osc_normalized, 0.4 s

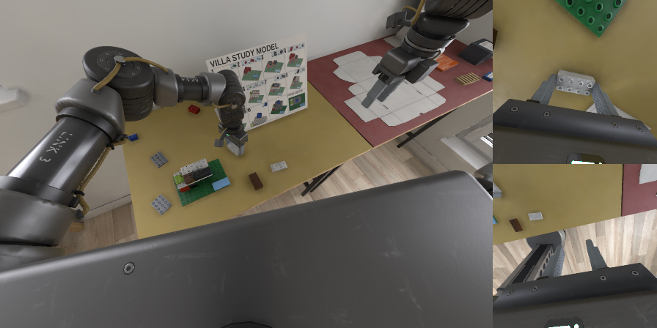R 383 -407 314, 0 1 -100, 24 -97 -1, 42. L 507 -48 21, 0 -1 -100, 82 57 -1, 66. Camera 113 -14 622, 45 -10 -89, -21 -98 0

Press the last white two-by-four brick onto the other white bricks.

[0.000, 0.000, 0.000, 0.000, 0.000, 0.000, 0.24, -0.003, 0.012, 0.080, 0.014, -0.001, 0.055, 0.14]
